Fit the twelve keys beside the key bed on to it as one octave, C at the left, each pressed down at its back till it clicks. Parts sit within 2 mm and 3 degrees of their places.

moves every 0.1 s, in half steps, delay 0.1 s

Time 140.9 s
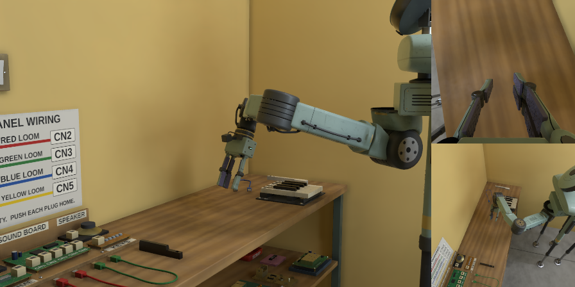C508 R510589647476592471423500564040e544527575

R429502387511436494500
R431502386513436495500
R434502387514438497500
R434502389515438499500
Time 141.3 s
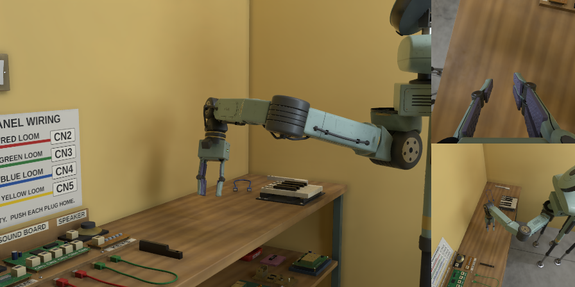C508 R495589623495596472402501521040e548531563

R433502390513438502500
R436504393513438502500
R435504391512436504500
R433502392513436506500
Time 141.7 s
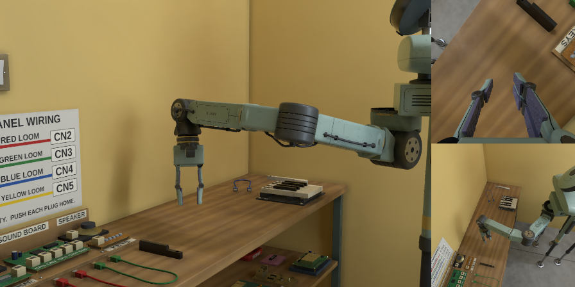C508 R481590599506598483403501475040e551534556

R434502396511438509500
R435502398512438511500
R436502401510438511500
R446502417508448510500
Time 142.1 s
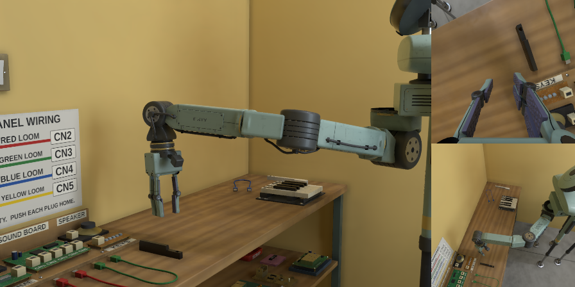C508 R467590576506600496425501434040e550538556

R454502433503456509500
R469502460501472508500
R483500481499488504500
R492500496499496503500
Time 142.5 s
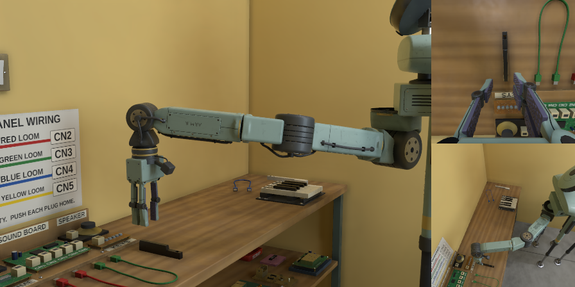C508 R459591564501600500446501416040e548539559

hold
hold
R500498500
B499501500
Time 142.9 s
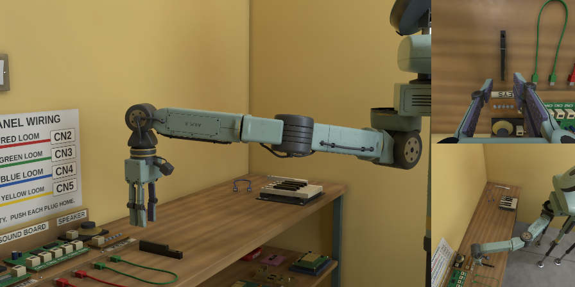C508 R459591564501600500447500415040e548539559

B492503500
B481505500
B475506500
B481505500
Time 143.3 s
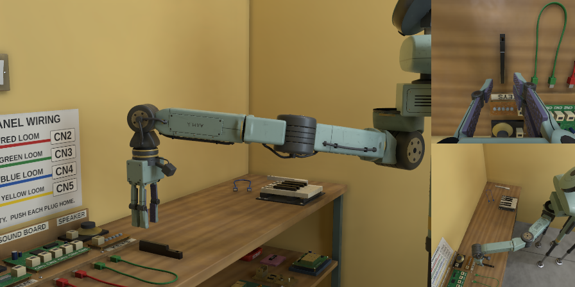C508 R463591561501600499447500415040e554539555

hold
hold
hold
hold
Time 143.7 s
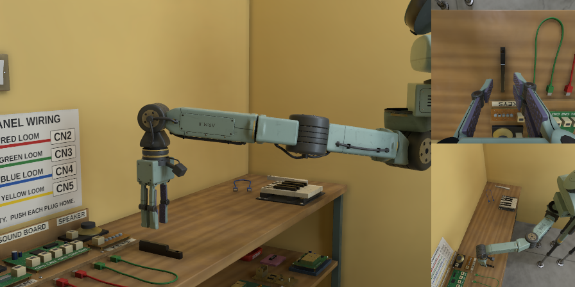C508 R466591559500600499447500415040e556539554

hold
hold
hold
hold
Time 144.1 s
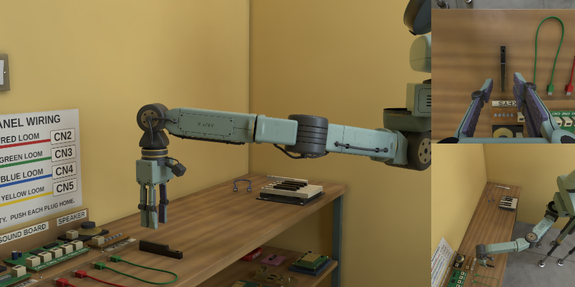C508 R466591559500600499447500415040e556539554

R500504500
R502512499500500500481
R503526497
R503536497
R505546496
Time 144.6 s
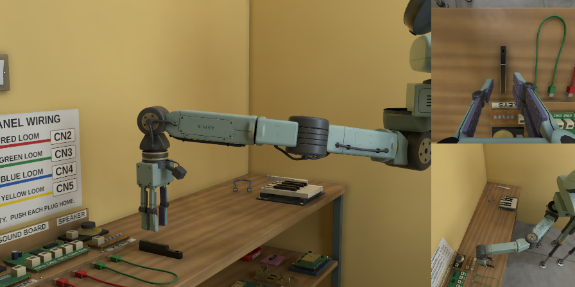C508 R467594559500600499447500415032e556541553

R505548496501498502500
R503544497
R500534500
R500520500
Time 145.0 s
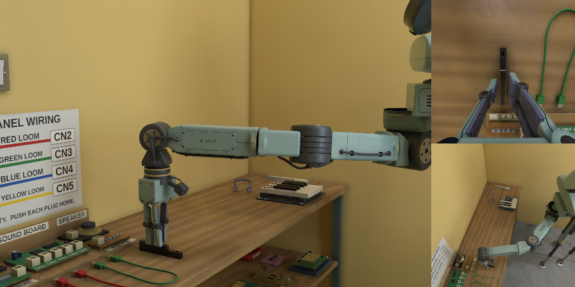C508 R467604559500600500448500415021e557545550

R500510500
hold
hold
R500500500500500500479
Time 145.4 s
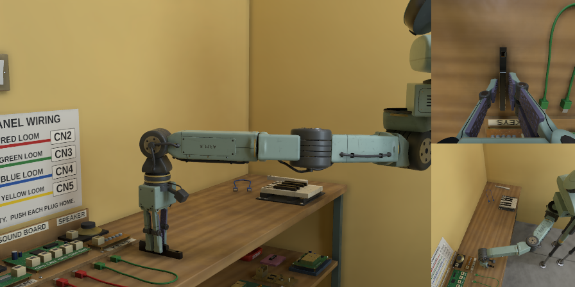C508 R467606559500600500448500415021e557546550

hold
hold
hold
hold
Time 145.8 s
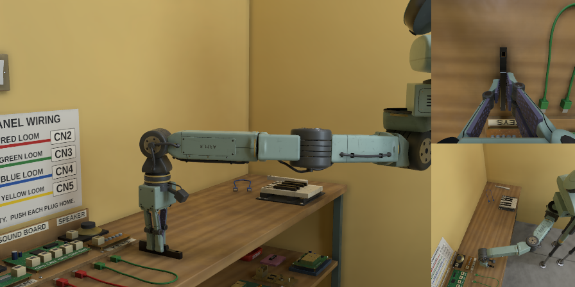C508 R467606559500600500448500415012e557546550

hold
hold
hold
R500492500
R500478500
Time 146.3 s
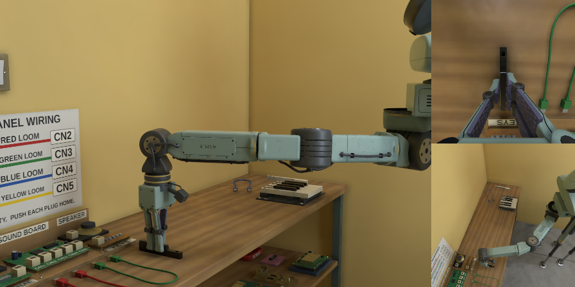C508 R467605559500600500448500415012e557546550

R501452502
R504430505500502500500
R512426515499510498500
R523442530499522498500
